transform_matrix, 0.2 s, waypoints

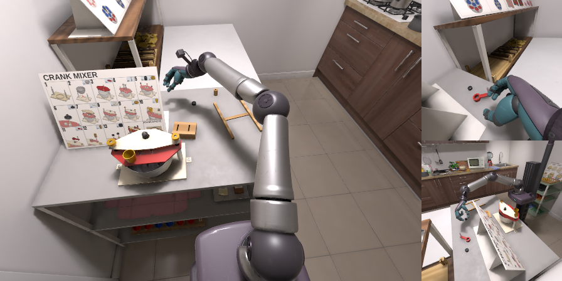R 764 260 120, -22 67 -71, 95 30 -1, 28, tips 15 25 124, 24 68 125, 6 68 125, -10 40 66, -22 39 59. Base. Camera 19 145 634, 62 -7 -78, -11 -99 0
matrix: -0.206 0.954 -0.217 0.764 0.684 0.299 0.666 0.260 0.700 -0.012 -0.714 0.120; gripper: 0.028; thumb: 0.015 0.025 0.124; index: 0.024 0.068 0.125; middle: 0.006 0.068 0.125; ring: -0.010 0.040 0.066; little: -0.022 0.039 0.059
base: 0.000 0.000 0.000

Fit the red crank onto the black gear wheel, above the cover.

matrix: -0.075 0.994 -0.083 0.813 0.693 0.112 0.712 0.313 0.717 -0.004 -0.697 0.098; thumb: 0.015 0.024 0.124; index: 0.024 0.069 0.125; ring: -0.010 0.040 0.065; little: -0.021 0.039 0.059
